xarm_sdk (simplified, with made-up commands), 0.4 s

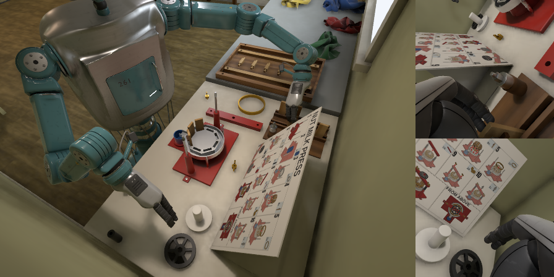R 587 -218 934, 0 0 -100, 98 17 0, 96, tips 15 -12 123, 21 105 125, 4 106 125. L 624 373 860, 23 8 -97, -33 94 0, 19, tips 15 -30 124, 21 -64 126, 4 -64 125. Base. Camera 862 -243 1482, -49 39 -78, 68 73 -6
right.set_servo_cartesian([586.9, -217.8, 933.8, 179.8, 0.1, 99.9])
right.set_gripper_position(850)
right.move_thumb(15.0, -12.3, 122.8)
right.move_index(21.3, 104.5, 124.7)
right.move_middle(4.1, 106.1, 125.4)
left.set_servo_cartesian([624.2, 372.9, 859.6, -179.8, 13.8, -160.5])
left.set_gripper_position(172)
left.move_thumb(14.7, -29.7, 123.9)
left.move_index(20.7, -64.4, 125.9)
left.move_middle(3.7, -63.9, 125.1)
base.move(0.0, 0.0, 0.0)

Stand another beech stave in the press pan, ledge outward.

right.set_gripper_position(849)
right.move_thumb(15.0, -12.4, 122.7)
right.move_index(21.3, 105.8, 124.1)
right.move_middle(4.3, 106.3, 125.5)
left.set_servo_cartesian([624.1, 373.0, 859.8, -179.8, 13.8, -160.5])
left.set_gripper_position(79)
left.move_thumb(14.7, -33.7, 123.9)
left.move_index(20.7, -56.4, 125.1)
left.move_middle(3.7, -57.7, 125.2)
